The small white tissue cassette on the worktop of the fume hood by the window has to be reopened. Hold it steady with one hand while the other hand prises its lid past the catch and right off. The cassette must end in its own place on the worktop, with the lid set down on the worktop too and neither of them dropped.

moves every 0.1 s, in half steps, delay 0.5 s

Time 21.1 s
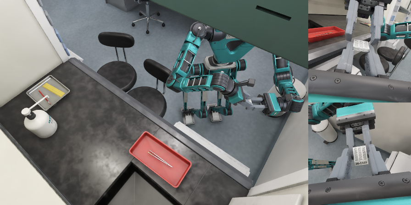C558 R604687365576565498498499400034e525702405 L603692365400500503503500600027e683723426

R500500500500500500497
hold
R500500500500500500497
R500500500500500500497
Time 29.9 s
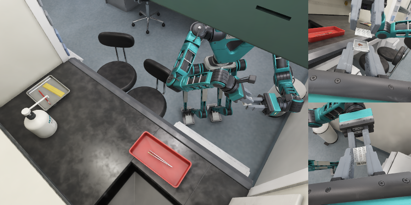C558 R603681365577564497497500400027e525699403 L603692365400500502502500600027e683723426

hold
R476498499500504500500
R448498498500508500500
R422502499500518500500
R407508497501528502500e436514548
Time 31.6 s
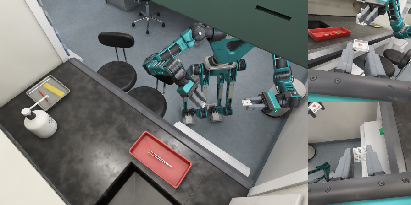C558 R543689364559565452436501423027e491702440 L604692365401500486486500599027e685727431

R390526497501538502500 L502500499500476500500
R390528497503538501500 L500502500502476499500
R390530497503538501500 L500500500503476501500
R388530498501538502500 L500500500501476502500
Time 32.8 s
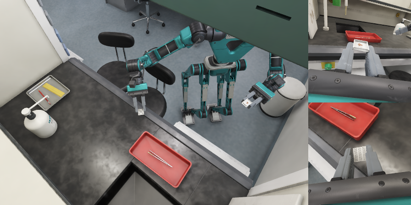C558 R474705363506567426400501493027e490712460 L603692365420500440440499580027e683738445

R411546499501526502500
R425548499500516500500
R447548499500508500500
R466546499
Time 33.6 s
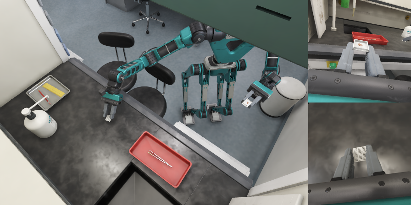C558 R434722363475567430406500534027e490709456 L604692365425500434434499575027e679740447

hold
hold
hold
R500506500502502499511
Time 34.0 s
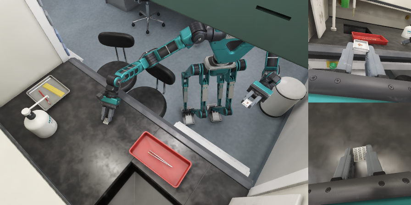C558 R431728363475567430406500534027e490711456 L604692365425500434434499575027e679740447

hold
hold
R500506500
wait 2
R504494499500496500500
R512476499500494500500
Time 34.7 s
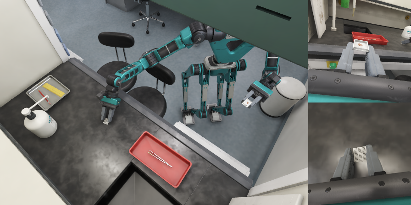C558 R431728363474567431406500535037e490711456 L604692365425500434434499575027e679740447

R532456501500490500500e498498501
R559448499500486500500
R581452499500484500500
R594458500500484500500
R598462499499482498518
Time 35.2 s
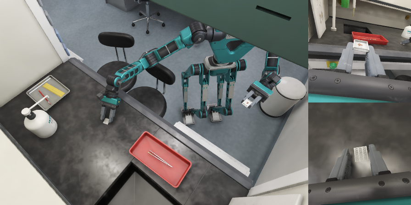C558 R432726363476567430405500533038e490710456 L604693365425500434434499575027e679740447

R600464498499482498500
R603468499502482499500
R605468499502480499500e506510498
R605470499499480498500
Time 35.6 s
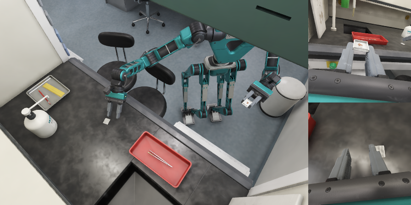C558 R449715363483567428402499522038e491712459 L604692365425500434434499575027e679740447

R603470499499482498500
R604472501499482498500
R605472499499480498500
R605474499500480500500
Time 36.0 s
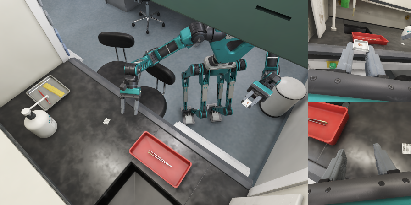C558 R471708363494567426400500508056e492714460 L604692365425500434434499575027e679740447

R605472499500482500500
R604474501499482498500
R604474501499480498500
R604476501499480498500
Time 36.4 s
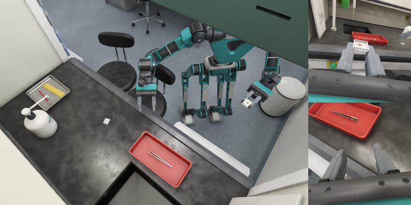C558 R494702363504567426400500495056e492714459 L604692365425500434434499575027e679740447

R605476499499482498500e490464463
R605476499500482500500e491458458
R604476501500482500500e497456452
R604476501499482498500e507468442
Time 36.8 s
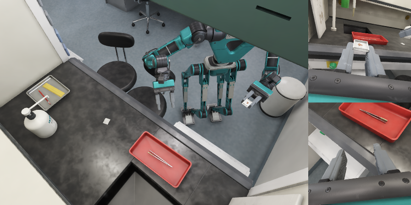C558 R517696363514566427402500481056e490709454 L604692365425500434434499575027e679740447

R605476499499480498500e527488425
R605476499499480498500
R607478501499482498500
R607480501499482498500
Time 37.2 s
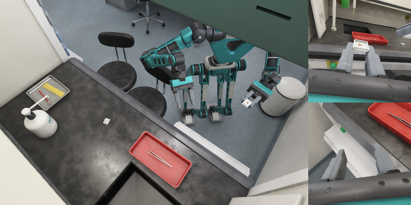C558 R542690363525566429406500467056e488700445 L604692365425500434434499575027e679740447

R605480499499480498500
R605480499499482498500
R607482501499482498500
R602486502500482500500
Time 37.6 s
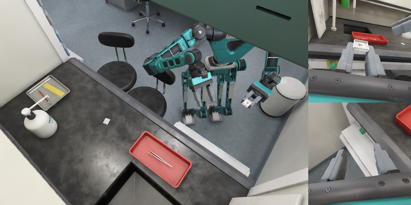C558 R565685363534566433411500454056e496699427 L604692365425500434434499575027e679740447

R595490502500484500500
R580498502499486498500
R559510502497488499500
R534514501
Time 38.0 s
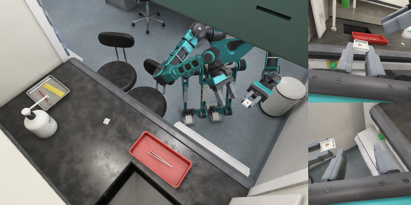C558 R586682363543565438417500444056e512698411 L604692365425500434434499575027e679740447

hold
hold
hold
R500500500500498500500
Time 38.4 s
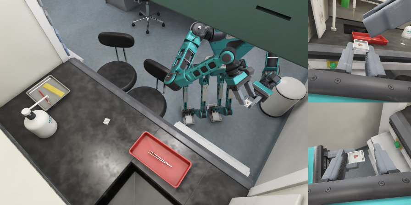C558 R604682363549565442424499435056e524697403 L604692365425500434434499575027e679740447

R500502500
R499514498
R500524500502500499500
R500524500
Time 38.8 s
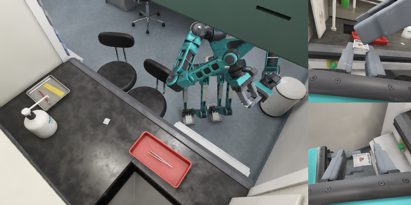C558 R605682364549565442424499435056e525697403 L604692365425500434434499575027e679740447

R500516500
R498508501
hold
hold
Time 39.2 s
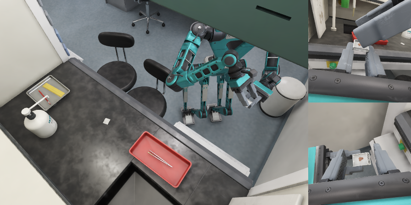C558 R605685363550565443425500434056e524699404 L604692365425500434434499575027e679740447

R500500500500500500497
hold
hold
R500500500500500500497
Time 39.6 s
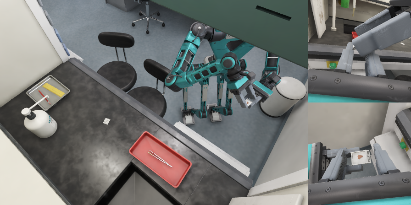C558 R605687364550565443425500434056e523700405 L604692365425500434434499575027e679740447

hold
R500500500500500500497
hold
R500500500500500500497
hold
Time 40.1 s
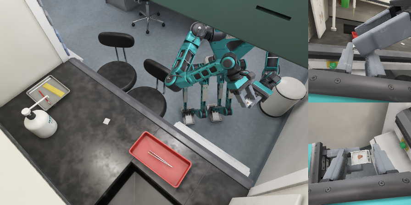C558 R605687364550565443425500434050e523701405 L604692365425500434434499575027e679740447

R500500500500500500497
hold
R500500500500500500497
hold
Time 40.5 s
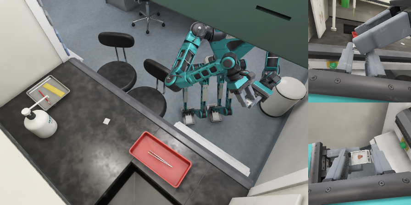C558 R605687364550565443425500434044e523701405 L604692365425500434434499575027e679740447

R499500498500500500497
hold
hold
hold
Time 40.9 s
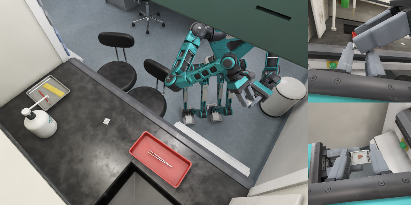C558 R605687364550565443425500434039e523701405 L604692365425500434434499575027e679740447

hold
R500500500 L500500500500500500513
hold
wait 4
R489498498500502500500e499504503 L508502509
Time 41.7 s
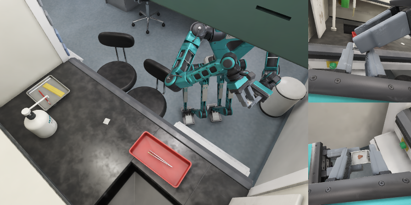C558 R605687363550565443425500434039e523701405 L604692365425500434434499575034e678740447

R470492491500508500500 L523504521
R444492492500514500500 L538508535500500500540
R419496494500518500500 L548510543500500500540
R401502496500520500500 L547508541500500500540
R392508497500522500500 L536506532500500500540
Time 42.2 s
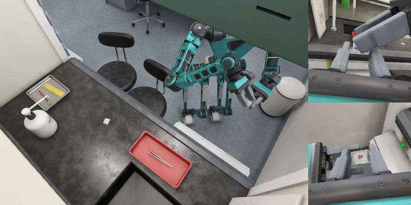C558 R604687363550565443425500434039e523701405 L604693366425500434434499575040e679740447

R391510498500524500500 L522504519500500500540
R389510499500524500500 L508502509500502500540
R389512499500524500500 L501500502500500500540
R390514501501524502500 L500500500500500500540
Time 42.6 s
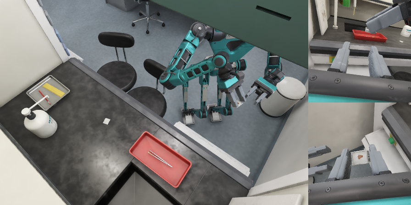C558 R588686362542565437417500444039e512700412 L614694374425500434434499575040e688742456

R387514501501526502500e442476589 L500500500500500500537
R390514501498526501500e452478590
R390514501498524501500e470502580
R393516502500524500500e491528562
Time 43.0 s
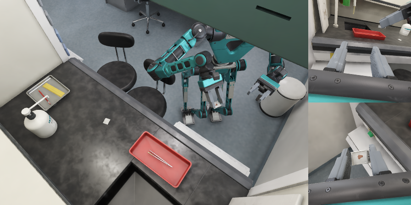C558 R563689362531565430408501460039e496699428 L617695377425500434434498575057e691742459

R393516502500524500500e505546547
R389518502501524502500e513554537
R387520503501526502500
R387520503501526502500
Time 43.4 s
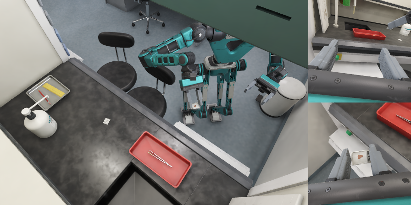C558 R539692362517564425402500478039e486695447 L617695377425500434434498575093e691742459

R387520503500526500500
R387522503502526499500
R389524502502526499500
R390522504501526502500
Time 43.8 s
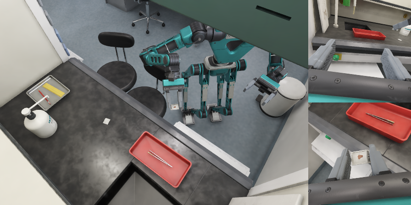C558 R515695363503564423400500496039e488706456 L617695377425500434434498575094e691742459

R388522505501526502500
R388522505500526500500
R390524504500524500500
R391526503500524500500
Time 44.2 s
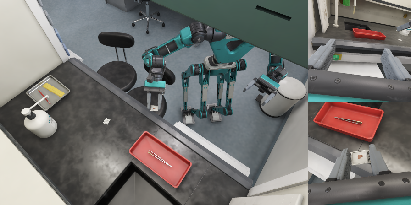C558 R490699363489564424401500514039e490711461 L617695377425500434434498575094e691742459

R390526504500526500500
R391526503500526500500
R392528504500526500500
R392530504500524500500
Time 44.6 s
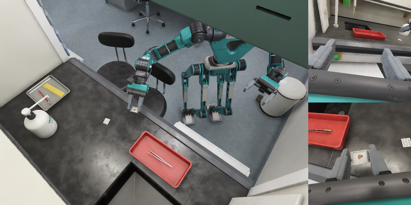C558 R466704364475565428405500532039e490712462 L617695377425500434434498575094e691742459

R394530503498524501500
R394534503499524503500
R401536503500524500500
R413538503500522500500
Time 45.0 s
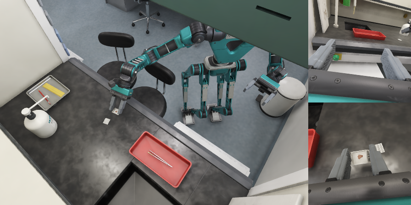C558 R441709365462565434413500550039e489709461 L617695377425500434434498575094e691742459

R430540503500520500500
R449544503500516500500
R467542501500512500500
R484536498500508500500
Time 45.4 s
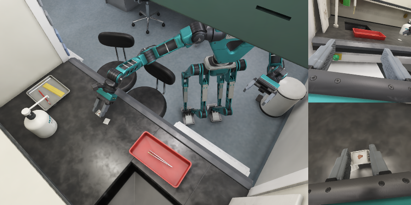C558 R416717366450565442425500566039e486703455 L617695377425500434434499575094e691742459

R496526498500506500500
hold
R502504499
hold
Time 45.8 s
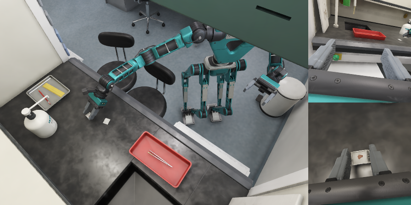C558 R406725367444565448432500573039e486699449 L617695377425500434434498575094e691742459

R500502500500500500500
R500502500500500500513
hold
hold
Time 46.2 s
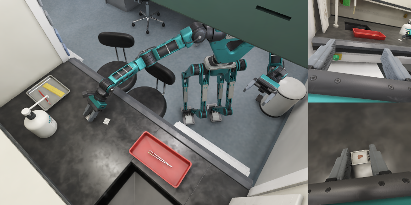C558 R405728367443564449434500575039e487700448 L617695377425500434434498575094e691742459

hold
R498496501
R499480503
R506460506500500500540e497496509
R517446515500500500540
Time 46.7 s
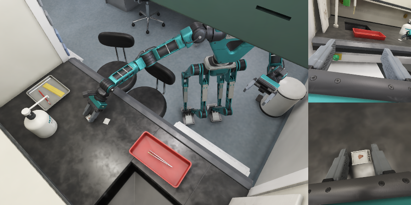C558 R406728367443564449434500575052e487700448 L617695377425500434434498575094e691742459

R527446523500500500533
R532448527
R529456526
R521466520
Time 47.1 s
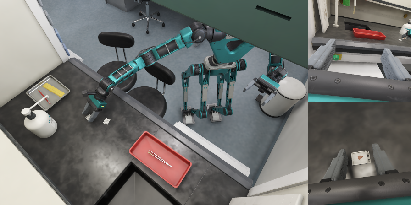C558 R407722368443564449434500575066e486700449 L617695377425500434434498575094e691742459

R512478511
hold
hold
R500500500
